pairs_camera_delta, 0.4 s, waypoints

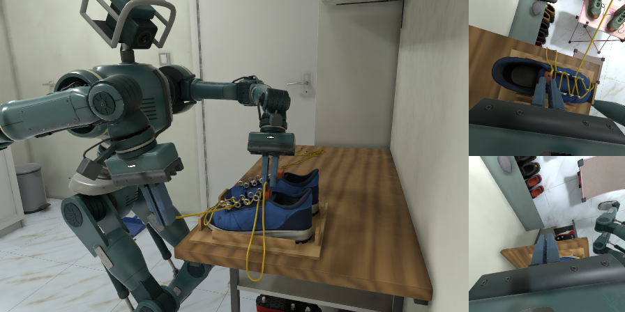R -116 101 601, 29 90 33, -87 11 47, 4. L 83 64 867, -10 97 -21, -96 -4 26, 8. Base. Camera 435, -3 -96 -27

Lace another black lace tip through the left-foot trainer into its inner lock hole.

R: position x=-41 y=+3 z=-82 rotation rx=-0.4 ry=+0.0 rz=+0.3 grip=-4 | L: position x=-1 y=+6 z=+0 rotation rx=+0.4 ry=+0.0 rz=-0.6 grip=+1 | base forward=+0 left=+0 turn_left=+0.0
